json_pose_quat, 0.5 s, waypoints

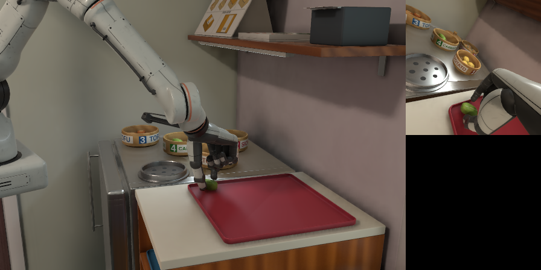R 537 -347 36, 12 6 -99, 92 37 13, 22, tips 21 36 177, 22 98 178, 9 61 105, -14 57 94, -30 56 85. Base. Camera -117 -1175 440, 59 77 -26, 79 -61 0
{"arm": {"position": [0.537, -0.347, 0.036], "rotation": [0.033, 0.558, 0.827, 0.058], "gripper": 0.022, "thumb": [0.021, 0.036, 0.177], "index": [0.022, 0.098, 0.178], "middle": [0.009, 0.061, 0.105], "ring": [-0.014, 0.057, 0.094], "little": [-0.030, 0.056, 0.085]}, "base": [0.000, 0.000, 0.000]}

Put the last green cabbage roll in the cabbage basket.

{"arm": {"position": [0.537, -0.347, 0.034], "rotation": [0.033, 0.556, 0.829, 0.056], "gripper": 0.011, "thumb": [0.022, 0.044, 0.177], "index": [0.022, 0.089, 0.178], "little": [-0.030, 0.056, 0.084]}}
